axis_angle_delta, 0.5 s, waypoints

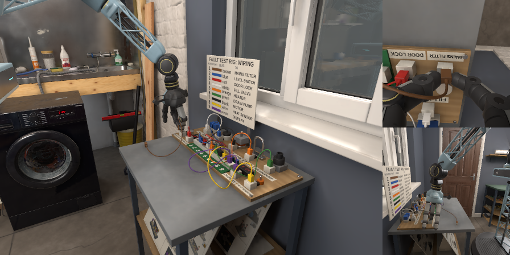R 740 230 70, 14 0 -99, -4 100 -1, 10, tips 0 -18 175, 30 105 170, 0 15 178, -30 106 170. Base. Camera 354 -707 447, 40 84 -36, 90 -44 -2

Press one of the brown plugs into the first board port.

position: 1.4 0.0 1.1; rotation: 1.00 0.08 0.01 2.5; gripper: 0.0; thumb: 0.0 2.1 -1.0; index: 0.0 -0.9 0.6; middle: 0.0 -3.3 -1.8; ring: 0.0 -1.0 0.5
base: 0.0 0.0 0.0
